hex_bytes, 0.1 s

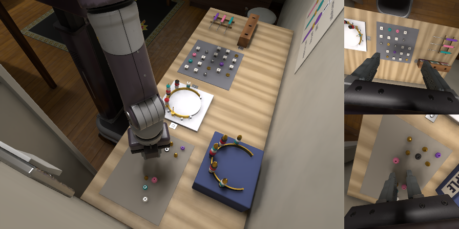R -44 552 225, 0 100 2, 98 0 20, 24. L 157 337 706, 0 100 0, 45 0 90, 94. Base. Camera 1398, 2 84 54, 100 -3 0

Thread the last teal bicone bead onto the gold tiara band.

70B79C83E805810899BDB800800800800800800000800800800
